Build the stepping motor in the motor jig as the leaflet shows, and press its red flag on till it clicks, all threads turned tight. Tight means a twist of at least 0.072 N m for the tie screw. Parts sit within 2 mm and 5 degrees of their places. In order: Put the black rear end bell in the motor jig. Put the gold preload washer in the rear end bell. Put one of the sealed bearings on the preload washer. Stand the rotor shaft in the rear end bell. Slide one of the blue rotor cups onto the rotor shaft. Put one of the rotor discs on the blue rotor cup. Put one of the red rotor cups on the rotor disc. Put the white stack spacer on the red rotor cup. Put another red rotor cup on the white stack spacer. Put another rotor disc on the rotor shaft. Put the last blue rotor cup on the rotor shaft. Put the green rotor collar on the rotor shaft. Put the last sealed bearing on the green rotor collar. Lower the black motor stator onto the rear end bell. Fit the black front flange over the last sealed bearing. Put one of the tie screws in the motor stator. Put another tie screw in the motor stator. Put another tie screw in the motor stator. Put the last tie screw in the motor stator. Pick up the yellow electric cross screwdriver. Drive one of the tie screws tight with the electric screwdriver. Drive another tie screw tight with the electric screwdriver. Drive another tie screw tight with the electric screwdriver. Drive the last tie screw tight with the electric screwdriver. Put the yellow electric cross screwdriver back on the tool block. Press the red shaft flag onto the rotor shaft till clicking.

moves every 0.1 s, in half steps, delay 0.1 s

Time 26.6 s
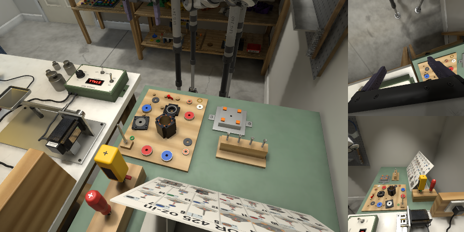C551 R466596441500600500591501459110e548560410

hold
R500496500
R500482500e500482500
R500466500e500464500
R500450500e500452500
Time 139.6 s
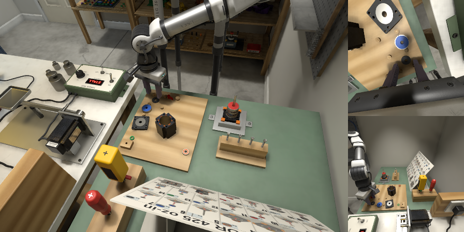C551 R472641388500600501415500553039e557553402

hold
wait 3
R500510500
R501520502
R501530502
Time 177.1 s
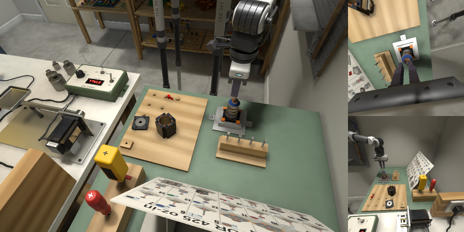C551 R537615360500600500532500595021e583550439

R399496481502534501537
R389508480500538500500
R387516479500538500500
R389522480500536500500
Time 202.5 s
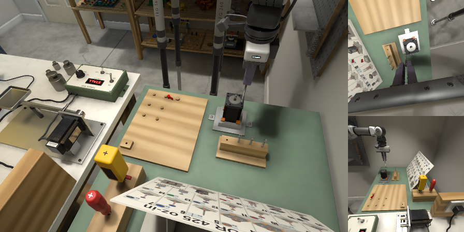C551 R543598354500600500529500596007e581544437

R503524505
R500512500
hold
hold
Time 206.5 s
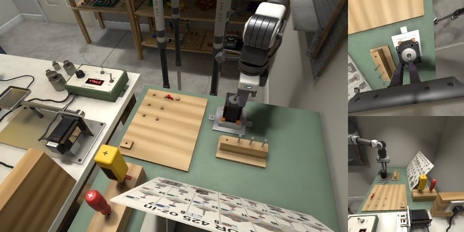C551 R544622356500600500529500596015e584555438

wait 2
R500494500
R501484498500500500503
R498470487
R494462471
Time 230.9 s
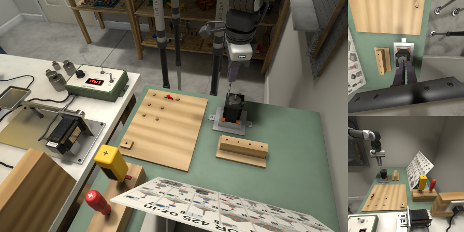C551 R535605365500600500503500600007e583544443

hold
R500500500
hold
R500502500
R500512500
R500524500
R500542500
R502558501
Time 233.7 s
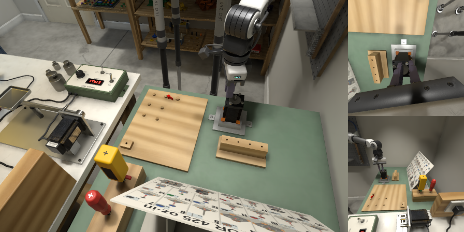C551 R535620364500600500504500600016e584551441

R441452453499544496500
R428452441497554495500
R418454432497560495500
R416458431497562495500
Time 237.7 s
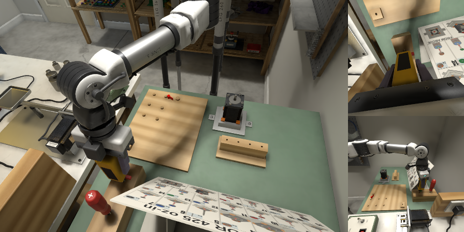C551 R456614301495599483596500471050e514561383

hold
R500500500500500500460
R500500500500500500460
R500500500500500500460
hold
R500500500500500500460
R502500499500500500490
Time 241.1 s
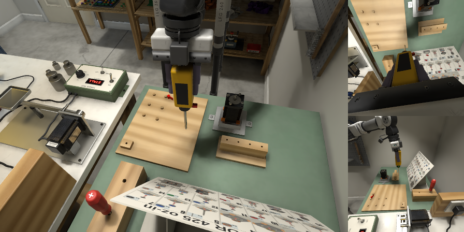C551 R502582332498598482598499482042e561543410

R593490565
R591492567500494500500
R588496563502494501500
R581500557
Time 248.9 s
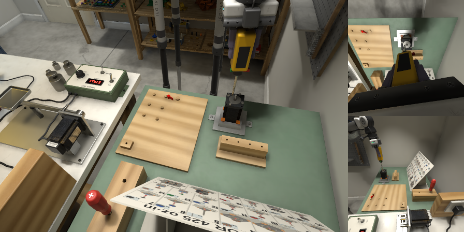C551 R538584361499598483600500492042e585547447

R532502512
R523500507
R512502503
R506506502
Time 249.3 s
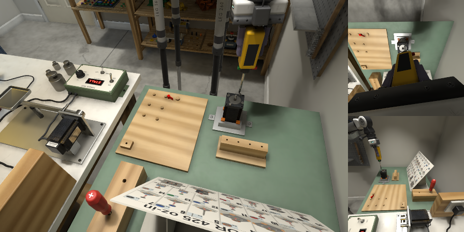C551 R544584364499599483600500492042e587549451

R502510501
R499512502
R498512501
R498512501
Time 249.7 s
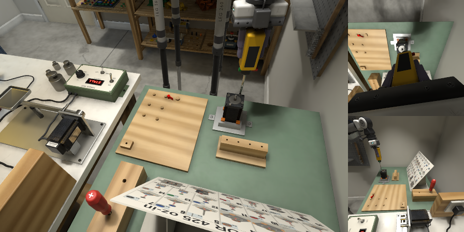C551 R545586365499598482600500493042e587550452

hold
hold
hold
hold
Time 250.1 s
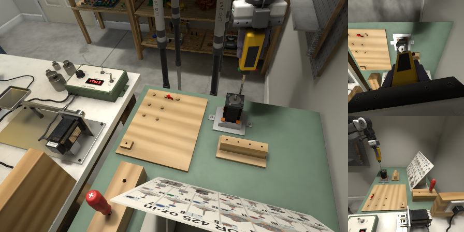C551 R544586365499598482600499493042e588550452

R499512498
hold
hold
R500512500
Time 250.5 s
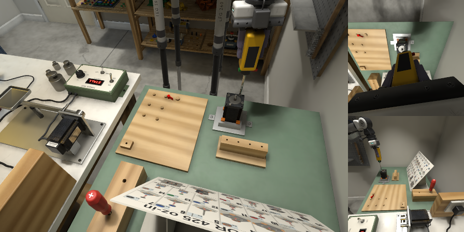C551 R544586364499598482600499493042e587550452

hold
hold
R498512499
hold
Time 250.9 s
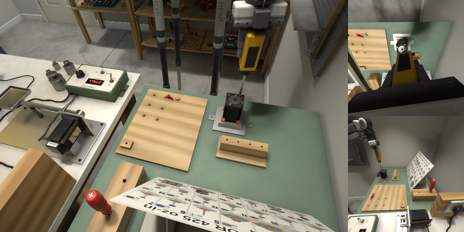C551 R545586365499598482600500493042e588550452

hold
hold
hold
hold
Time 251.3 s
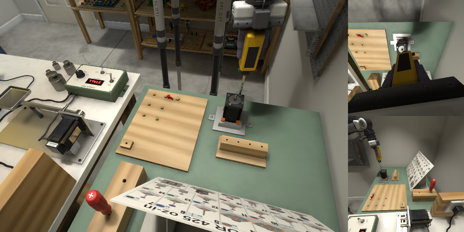C551 R545586365499598482600499493042e588550452

hold
R498512499
hold
hold
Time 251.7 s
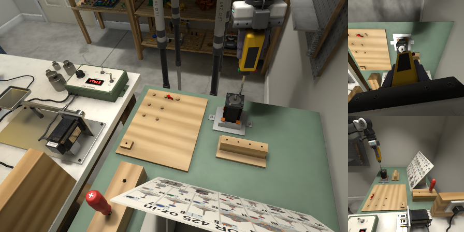C551 R544587365499598482600499493042e588550452

hold
hold
hold
hold
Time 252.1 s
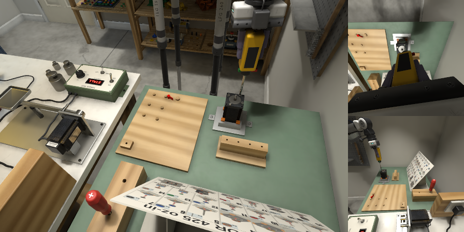C551 R544587365499598482600499493042e588550452

hold
hold
R498512499
hold
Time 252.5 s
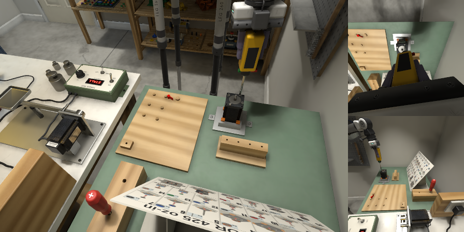C551 R545587365499598482600499493042e588551452

hold
hold
hold
hold
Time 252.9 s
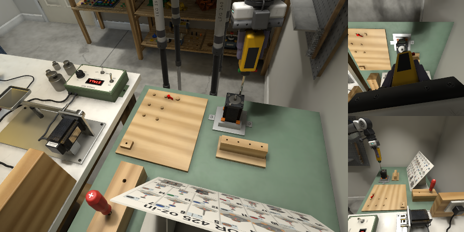C551 R545587365500598482600499494042e588551452

hold
hold
R499512498
hold
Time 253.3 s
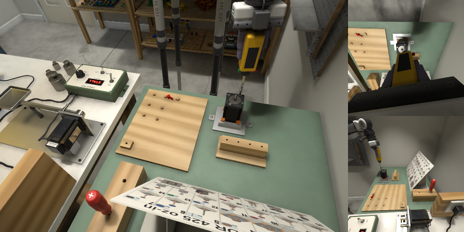C551 R545587365500598482600499494042e588550452

hold
R498512499
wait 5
R498504499502498501500
R498496499502494501500
R499486496
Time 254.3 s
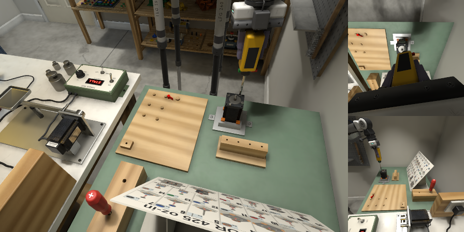C551 R545587365500598482600499495042e588550452

R499478489499498502500
R500482473
R502492459
R502498459
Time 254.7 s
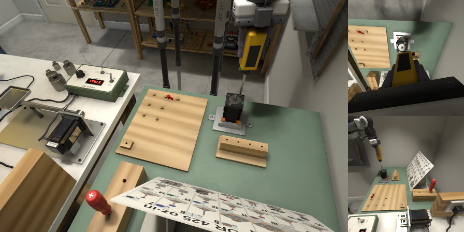C551 R544584362499598483600500497042e587549450

R500500471
R500504485
R500508494
R500510500
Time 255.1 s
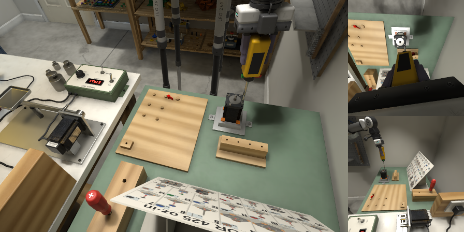C551 R545585356499599483600500497042e585549444

R499510502
R500510500
R500514500
hold
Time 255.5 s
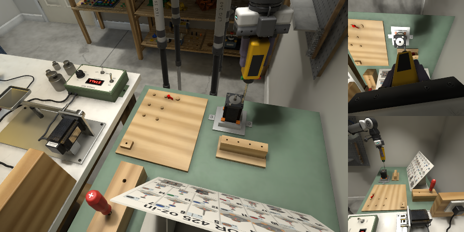C551 R544586355499598482600500497042e585550445

hold
hold
hold
hold
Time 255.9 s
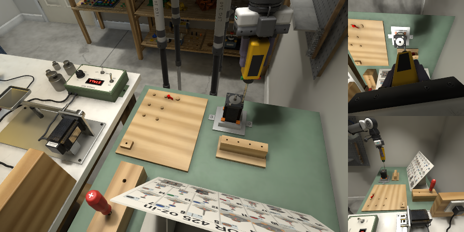C551 R544586356499598482600500497042e585550445

hold
hold
hold
hold
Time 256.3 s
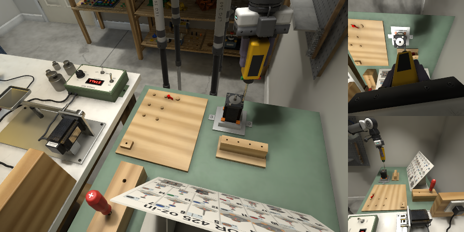C551 R545586356500598482600500497042e585550445

hold
hold
hold
hold
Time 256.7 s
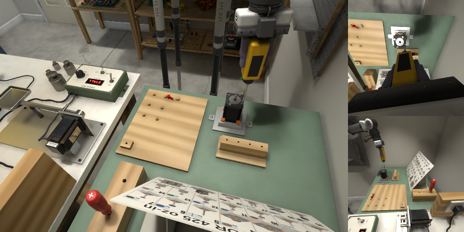C551 R545586355499598482600500497042e585550445

hold
hold
R500512500
hold
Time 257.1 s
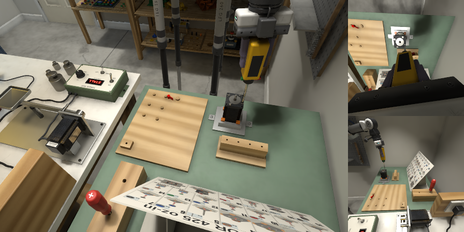C551 R545587355499598482600500497042e585550445

hold
hold
hold
hold
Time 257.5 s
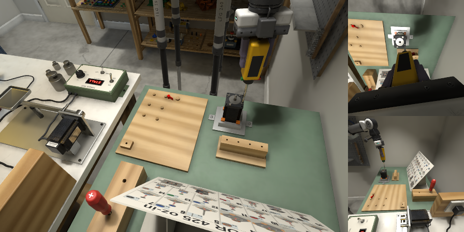C551 R545587356499598482600500497042e585550445

hold
hold
hold
hold
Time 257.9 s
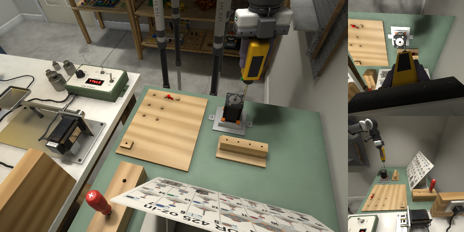C551 R545587356499598482600500497042e585550445

R500512500
hold
hold
hold
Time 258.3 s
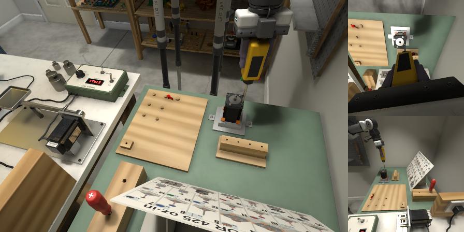C551 R545587356499598482600500497042e585550445

hold
hold
hold
R501512498
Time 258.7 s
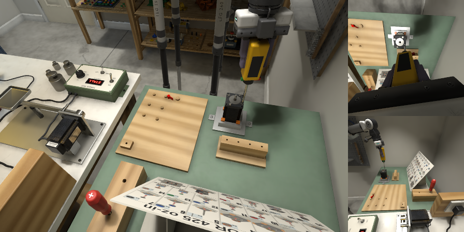C551 R545587356499598482600500497042e585550445

hold
hold
hold
hold
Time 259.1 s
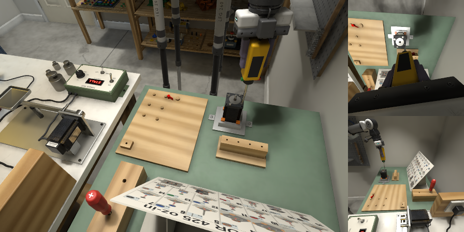C551 R545587355499598482600500498042e585550445

hold
R498514499
hold
hold
hold
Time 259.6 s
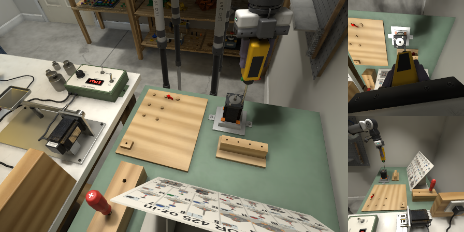C551 R545587355500598482600500499042e585550445

hold
R500508500500498500500
R500500500500494500500
R500490500
R496480501
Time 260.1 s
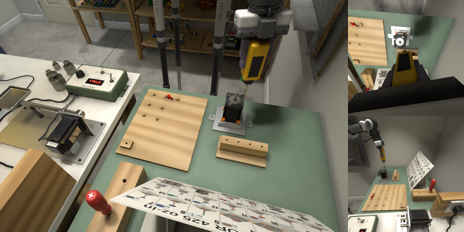C551 R545587355500598482600500501042e585550445

R482480505
R470488510
R467496511
R471496514
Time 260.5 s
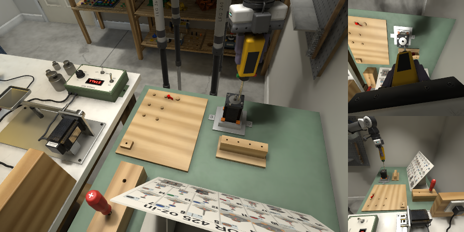C551 R541584357500598482600500501042e584548444

R476498526
R481500536
R488502534
R493502523502500501500
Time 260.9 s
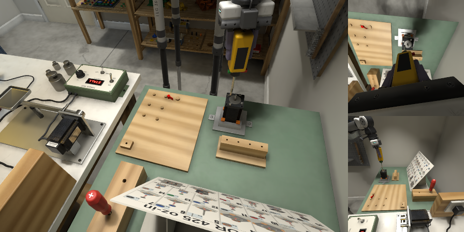C551 R536584362500598482600500501042e585547446

R497504512
R499506504
R500510500
R500512500
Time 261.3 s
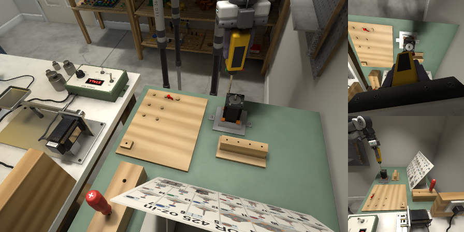C551 R535586364500599483600500501042e586548448

R500512500
R500514500
hold
R499514498
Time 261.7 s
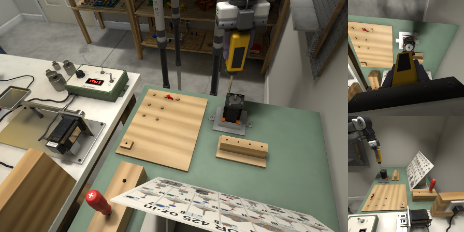C551 R536586365501598483600500501042e586548448

hold
hold
hold
R501512498
